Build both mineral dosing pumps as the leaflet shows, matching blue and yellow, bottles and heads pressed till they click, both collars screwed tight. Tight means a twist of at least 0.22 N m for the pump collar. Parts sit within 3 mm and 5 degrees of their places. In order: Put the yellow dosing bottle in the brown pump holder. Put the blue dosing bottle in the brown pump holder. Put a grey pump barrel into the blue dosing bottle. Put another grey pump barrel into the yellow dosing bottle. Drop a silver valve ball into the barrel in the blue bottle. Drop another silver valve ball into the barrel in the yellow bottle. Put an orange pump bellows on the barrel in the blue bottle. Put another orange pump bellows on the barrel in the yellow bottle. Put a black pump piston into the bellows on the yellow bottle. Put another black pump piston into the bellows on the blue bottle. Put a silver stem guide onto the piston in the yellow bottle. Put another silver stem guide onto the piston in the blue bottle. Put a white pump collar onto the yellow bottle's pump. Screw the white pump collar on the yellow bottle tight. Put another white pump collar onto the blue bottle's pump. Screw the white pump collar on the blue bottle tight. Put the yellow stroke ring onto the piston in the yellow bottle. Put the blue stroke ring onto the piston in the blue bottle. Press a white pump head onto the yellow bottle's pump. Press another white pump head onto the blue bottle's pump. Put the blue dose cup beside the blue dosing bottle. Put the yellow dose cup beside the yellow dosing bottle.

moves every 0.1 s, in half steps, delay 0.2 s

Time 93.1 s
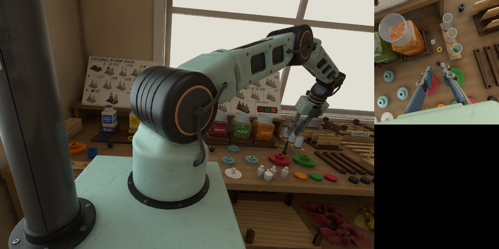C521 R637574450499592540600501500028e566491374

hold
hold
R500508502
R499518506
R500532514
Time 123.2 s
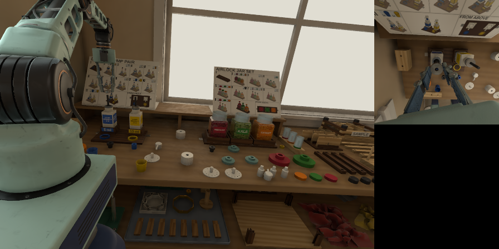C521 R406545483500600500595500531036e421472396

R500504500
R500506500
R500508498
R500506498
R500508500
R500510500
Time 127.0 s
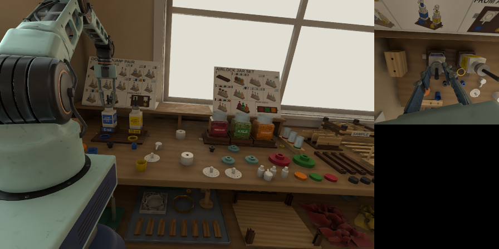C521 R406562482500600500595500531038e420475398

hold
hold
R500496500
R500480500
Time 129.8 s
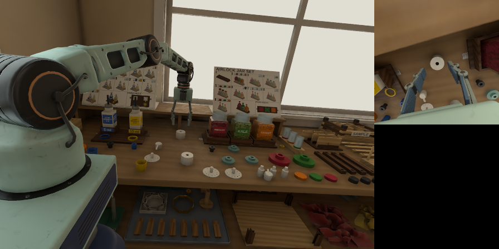C521 R502585486499600499600501501069e469502406

hold
hold
R500514500
R500530500
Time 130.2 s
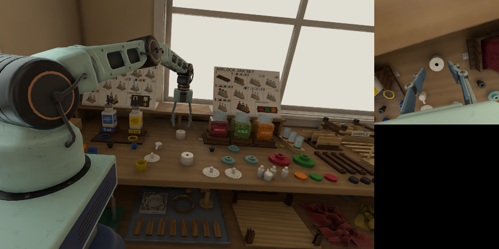C521 R502586486500600500600500500069e469501406

R500548500
R500554500
R500548500
R500532500
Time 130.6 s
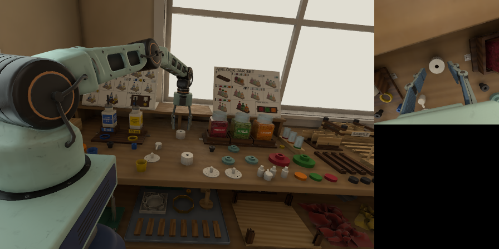C521 R502592486500600500600500500069e469504406

R500514500500500500500
R500504500
hold
hold
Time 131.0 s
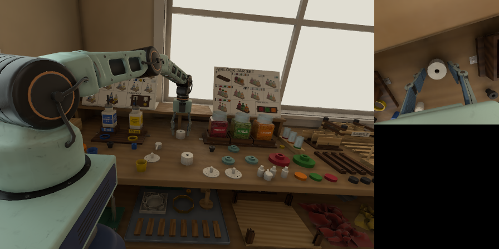C521 R502599486500600500600500500069e469509407

R500500502500500500460
R500500502500500500460
R500500500500500500460
R500498498500500500460
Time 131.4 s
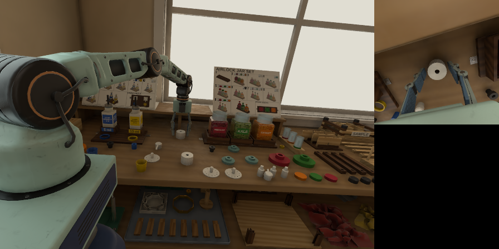C521 R502599486500600500600500500065e469509407

R500498500500500500460
R500500500500500500490
R500498500500500500490
R500480500500500500490
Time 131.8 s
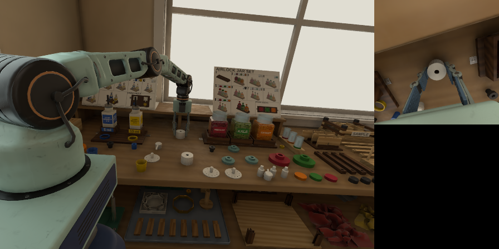C521 R502599486500600500600500500050e469509407

R498456500
R490422499
R480398500
R456394499
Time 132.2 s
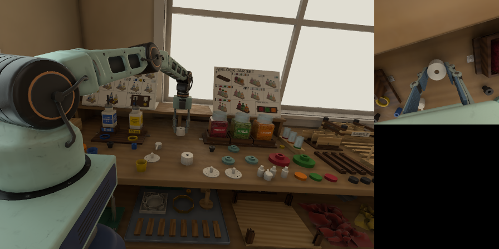C521 R502592486500600500600500500050e469506407

R432402498
R416406498
R414410496
R414412496
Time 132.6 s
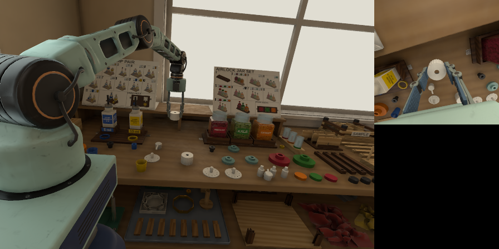C521 R490570485500600500600500500050e462488404

R414414498
R414414498
R410416498
R400436496
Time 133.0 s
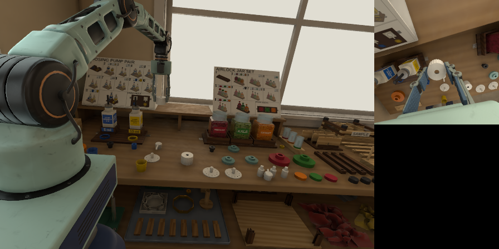C521 R471550484500600500600500500050e451475400

R390464495e441480489
R402510497
R424548497
R460560499
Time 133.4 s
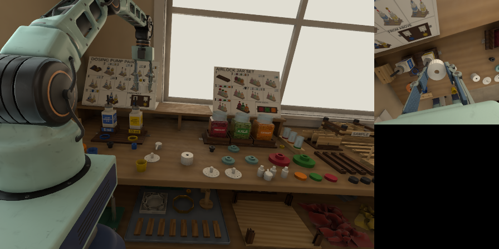C521 R448539483500600500600500501050e440468397

R488548501
R500526500
R502508500
R500500500
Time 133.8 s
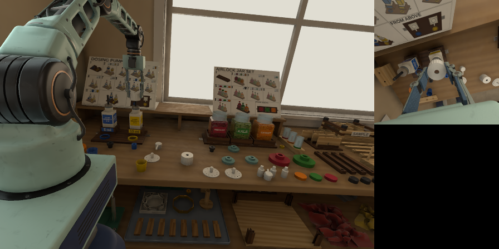C521 R441550483500600499600500500050e434469397

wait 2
R500504500
R500508500
R500510502
R500510502
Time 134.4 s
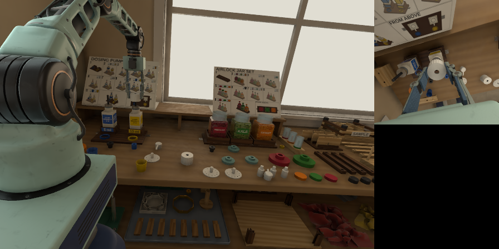C521 R441551483500600500600500500050e434469397

R502510500
R500510500
R500510500
R500510500
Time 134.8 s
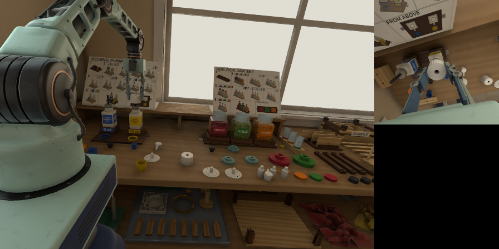C521 R441553483500600499600500500050e434470397

R500510500
R500510500
R500510500
R500510500
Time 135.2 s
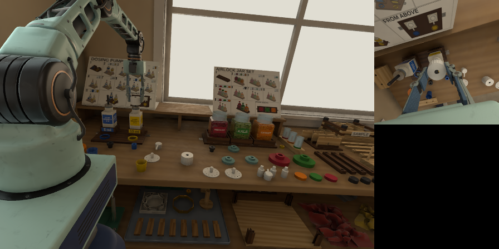C521 R441555483500600499600500500050e434470398

R500510500
R500510500
R500510500
R500510500
